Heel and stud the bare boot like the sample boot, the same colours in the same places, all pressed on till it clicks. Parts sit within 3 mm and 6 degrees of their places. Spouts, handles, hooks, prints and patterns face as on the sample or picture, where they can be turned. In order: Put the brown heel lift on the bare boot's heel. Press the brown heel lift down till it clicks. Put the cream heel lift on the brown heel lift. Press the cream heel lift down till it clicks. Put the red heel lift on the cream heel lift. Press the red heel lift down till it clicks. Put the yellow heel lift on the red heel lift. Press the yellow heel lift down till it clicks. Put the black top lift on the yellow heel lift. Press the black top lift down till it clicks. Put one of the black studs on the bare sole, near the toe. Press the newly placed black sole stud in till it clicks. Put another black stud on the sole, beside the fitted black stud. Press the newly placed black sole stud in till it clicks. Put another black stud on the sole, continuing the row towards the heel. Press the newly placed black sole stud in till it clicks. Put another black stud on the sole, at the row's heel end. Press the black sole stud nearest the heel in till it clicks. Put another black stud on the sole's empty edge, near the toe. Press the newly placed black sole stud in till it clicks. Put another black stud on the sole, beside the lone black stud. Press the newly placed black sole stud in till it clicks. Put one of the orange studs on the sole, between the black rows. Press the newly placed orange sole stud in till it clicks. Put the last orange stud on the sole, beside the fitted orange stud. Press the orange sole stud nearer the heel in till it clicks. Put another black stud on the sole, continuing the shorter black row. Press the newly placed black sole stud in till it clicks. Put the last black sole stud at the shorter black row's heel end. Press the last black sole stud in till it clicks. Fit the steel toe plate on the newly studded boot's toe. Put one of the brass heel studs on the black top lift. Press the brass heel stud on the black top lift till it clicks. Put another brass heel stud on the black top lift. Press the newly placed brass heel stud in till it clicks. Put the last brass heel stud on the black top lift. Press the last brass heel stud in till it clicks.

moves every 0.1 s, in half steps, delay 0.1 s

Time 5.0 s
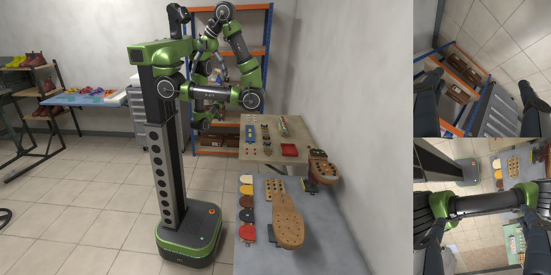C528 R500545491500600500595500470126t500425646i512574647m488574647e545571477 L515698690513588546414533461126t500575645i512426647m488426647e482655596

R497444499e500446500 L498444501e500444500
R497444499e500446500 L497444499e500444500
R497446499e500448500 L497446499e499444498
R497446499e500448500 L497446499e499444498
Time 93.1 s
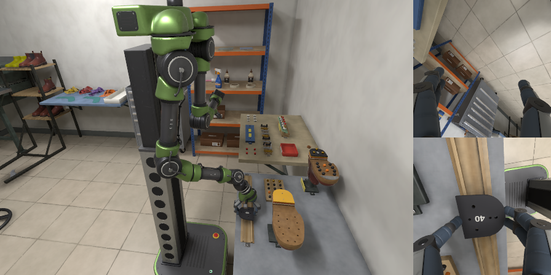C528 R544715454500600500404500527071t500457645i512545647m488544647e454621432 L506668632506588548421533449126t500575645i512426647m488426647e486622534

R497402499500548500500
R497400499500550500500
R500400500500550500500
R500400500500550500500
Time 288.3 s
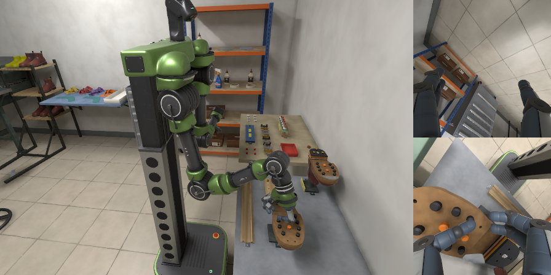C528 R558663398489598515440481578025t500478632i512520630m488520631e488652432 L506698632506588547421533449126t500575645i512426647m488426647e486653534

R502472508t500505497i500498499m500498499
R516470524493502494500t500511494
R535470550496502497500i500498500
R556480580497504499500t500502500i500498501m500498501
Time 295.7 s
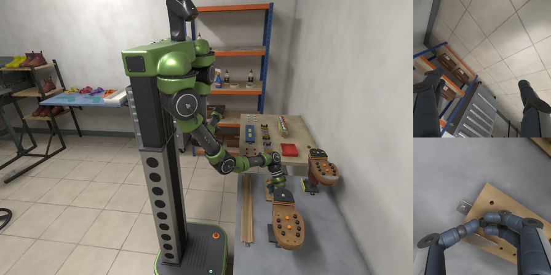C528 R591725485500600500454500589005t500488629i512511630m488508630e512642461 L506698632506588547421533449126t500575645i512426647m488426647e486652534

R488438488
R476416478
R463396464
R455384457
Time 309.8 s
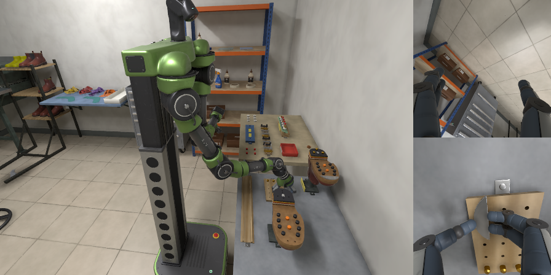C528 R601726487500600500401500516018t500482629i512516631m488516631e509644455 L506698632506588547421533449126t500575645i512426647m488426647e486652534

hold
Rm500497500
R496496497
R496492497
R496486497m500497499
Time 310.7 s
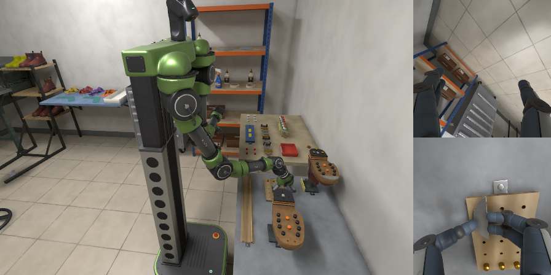C528 R601724487500600500401500515014t500484629i512515630m488515630e508645455 L506698632506588547421533449126t500575645i512426647m488426647e486652534

R499496498t500505498i500496499
Rt500506497m500496498
Ri500495498m500495498
Rt500507496m500494497
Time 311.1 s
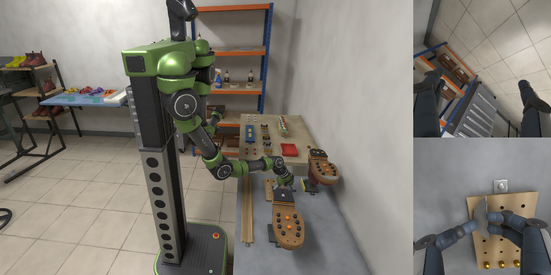C528 R601723487500600500401500515014t500484629i512515631m488515631e508645455 L506698632506588547421533449126t500575645i512426647m488426647e486652534

R497496499i500494497
R496482497500504500500t500508496
R496462495500508500500i500493497m500493497
R494434483500516500500t500509495
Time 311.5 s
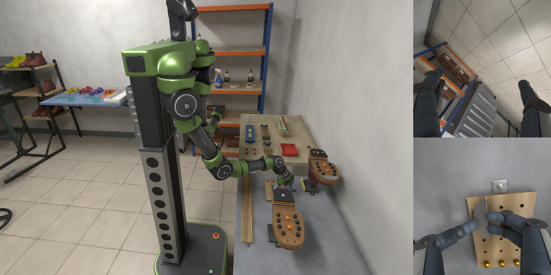C528 R601722487500600500401500517013t500484629i512515631m488515631e508645455 L506698632506588547421533449126t500575645i512426647m488426647e486652534

R489412468500524500500m500493496
R483396450500532500500
R480384439500538500500
R477380433500540500500m500493497
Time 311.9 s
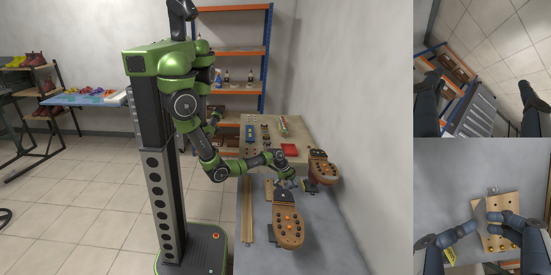C528 R599706481500600500405500533013t500484629i512515631m488515631e503647452 L506698632506588547421533449126t500575645i512426647m488426647e486652534

R478378431500542500500
R476378432498542501500t500508495
R477378429498542501500
R477376429498542501500m500494497
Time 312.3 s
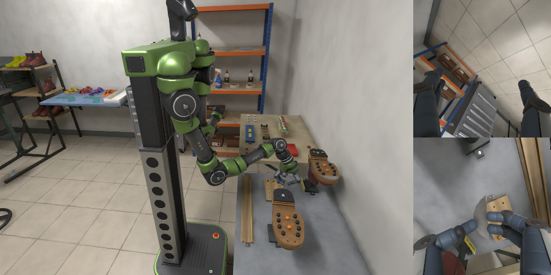C528 R596686469501600500416501554013t500484629i512515631m488515631e501648449 L506698632506588547421533449126t500575645i512426647m488426647e486652534

R477378429501542502500
R477382423501542502500
R473388415501542502500
R470402404498542501500
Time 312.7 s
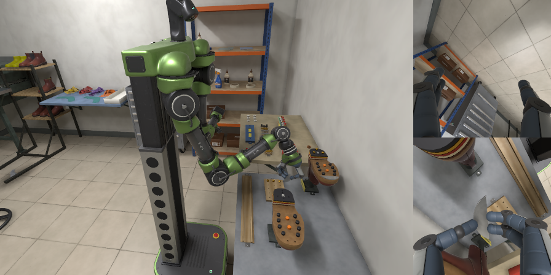C528 R592666457501600501431500572013t500484629i512515631m488515631e505647448 L506698632506588547421533449126t500575645i512426647m488426647e486652534

R466414392498542501500
R464434382498542501500
R462452372499542503500
R459472367499540503500
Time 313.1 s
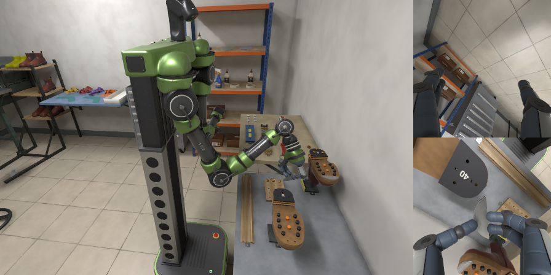C528 R587654439501600500450500587013t500484629i512515631m488515631e507647444 L506698632506588547421533449126t500575645i512426647m488426647e486652534

R457486363498540501500
R457494363498540501500
R458498365498542501500
R458498365500542500500
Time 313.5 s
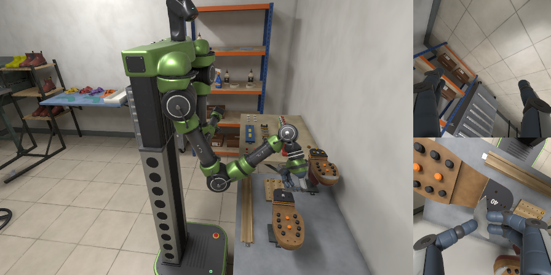C528 R580652416500600500472500596013t500484629i512515631m488515631e506647437 L506698632506588547421533449126t500575645i512426647m488426647e486652534

R458500365500542500500
R458500365498540501500
R458504369498540501500
R461508381498536501500
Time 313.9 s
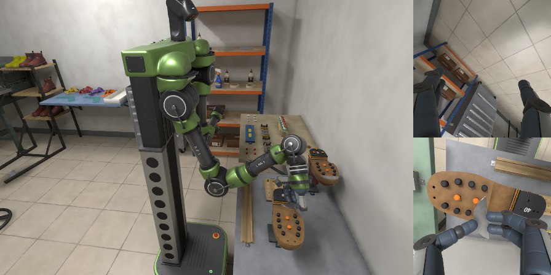C528 R574653394500600501495499600013t500484629i512515631m488515631e505647430 L506698632506588548421533449126t500575645i512426647m488426647e486652534

R466514396497534499500
R476526425497528499500
R483538450498522501500
R489540477500514500500
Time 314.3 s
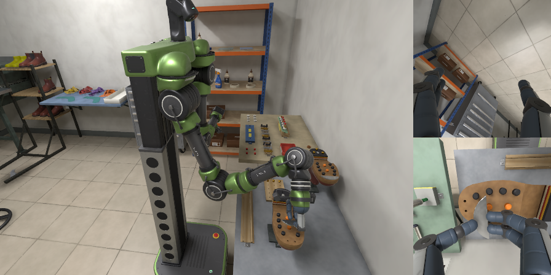C528 R569657380500600500512500599013t500484629i512515631m488515631e504647425 L506698632506588548421533449126t500575645i512426647m488426647e486652534

R496534491500508500500
R497520499
R498510501
hold
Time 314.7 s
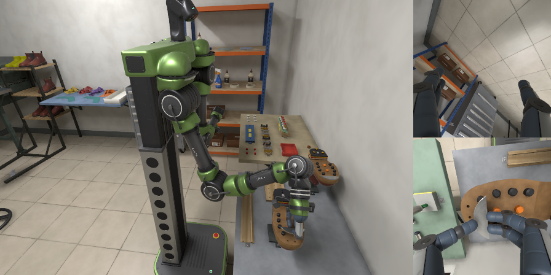C528 R569661378500600500516500599013t500484629i512515631m488515631e503647425 L506698632506588548421533449126t500575645i512426647m488426647e486652534

hold
hold
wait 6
R488500484500502500500
R478500468
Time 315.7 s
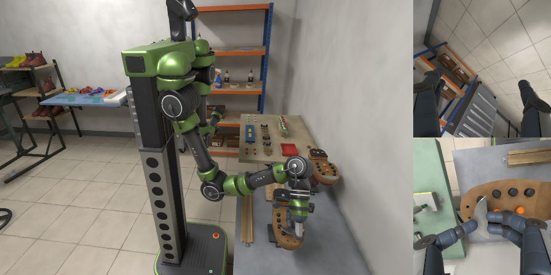C528 R569661378500600500516500599013t500484629i512515631m488515631e502648426 L506698632506588548421533449126t500575645i512426647m488426647e486652534

R477504465
R484506472
R492510484
R497510493
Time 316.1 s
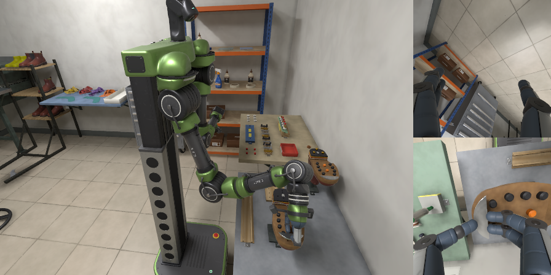C528 R566663373500600500517500599013t500484629i512515631m488515631e501648424 L506698632506588548421533449126t500575645i512426647m488426647e486652534

R497510499
R498508501
R498506501
R497504499
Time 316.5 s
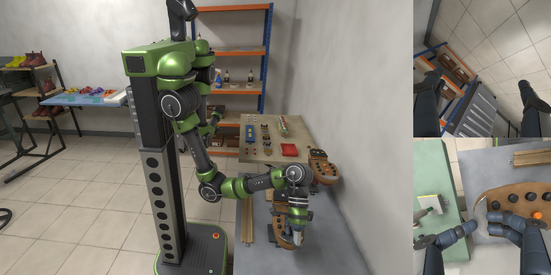C528 R566664373500600500517500599013t500484629i512515631m488515631e500648424 L506698632506588548421533449126t500575645i512426647m488426647e486652534

R497504499
R497504499
R498504501
R498504501
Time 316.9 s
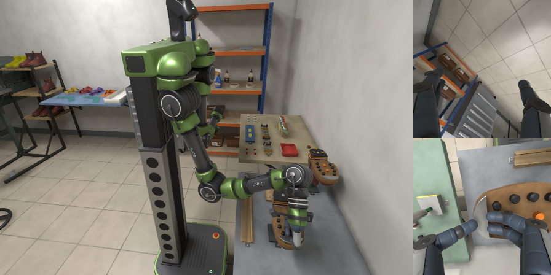C528 R566665372500600500517500599013t500484629i512515631m488515631e500648425 L506698632506588548421533449126t500575645i512426647m488426647e486652534

hold
hold
R500502500
R502502499
R501502502
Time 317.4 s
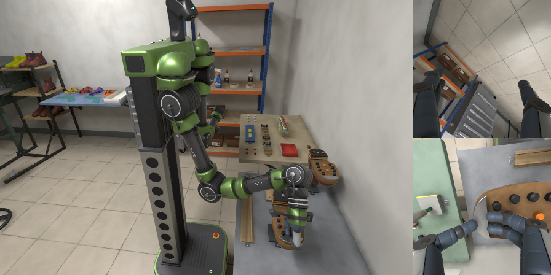C528 R566665373500600500517500599013t500484628i512515631m488515631e500648425 L506698632506588548421533449126t500575645i512426647m488426647e486652534

R498500505
R494498505
R493498503
R492498502
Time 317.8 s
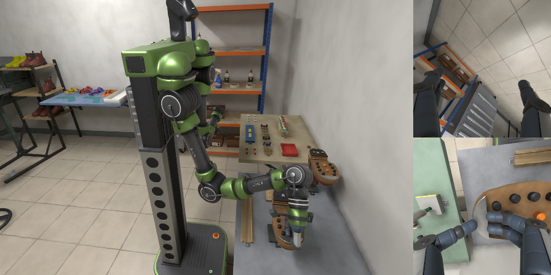C528 R566666373500600500517500599013t500484628i512515631m488514631e500648425 L506698632506588548421533449126t500575645i512426647m488426647e486652534

R493498499
R494498496
R496498497
hold
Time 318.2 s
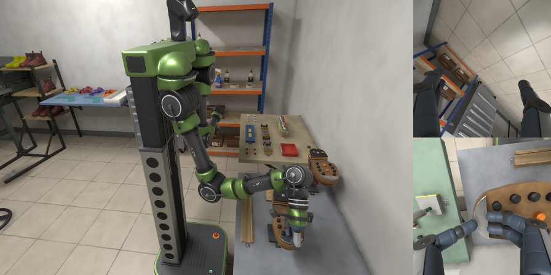C528 R566666372500600500517500599013t500484628i512515631m488515631e500648425 L506698632506588548421533449126t500575645i512426647m488426647e486652534

R496500502
hold
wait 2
R496506502
R496512502
